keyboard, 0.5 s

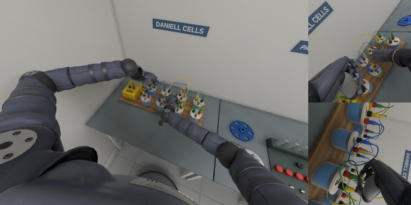R 164 622 482, 79 43 44, -48 -1 87, 0, tips 16 36 105, 19 53 107, 6 43 66, -10 40 58, -21 40 54. L -20 493 468, 0 100 0, -72 0 -70, 8, tips 17 -31 106, 18 -64 108, 6 -43 74, -10 -40 66, -22 -39 59. Base. Camera 753, 0 80 60, 100 0 0

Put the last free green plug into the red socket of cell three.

R> d1 f6 s1 thumb 0 1 0 middle 0 1 -2 ring -1 2 -2 little -1 2 -3
